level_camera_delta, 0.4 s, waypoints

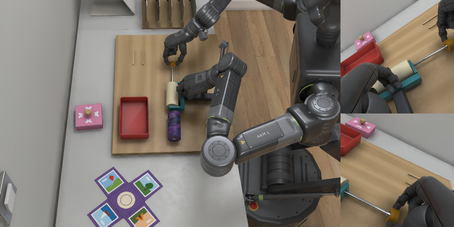R 56 1112 1021, -5 97 -25, -100 -5 1, 10, tips 16 30 124, 16 65 125, 7 45 63, -10 42 56, -22 41 51. L 127 1094 865, 0 99 16, 100 0 -1, 51, tips 15 -14 124, 24 -80 125, 6 -79 124, -10 -40 66, -21 -40 59. Camera 1160, 3 82 57, 100 -4 0

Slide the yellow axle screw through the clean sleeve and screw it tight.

R497500435499499500490t501517495i502481494m500500500r500500500l501499501 L502516499500501495510t500500500i500500500m500482504r500501499l500500499
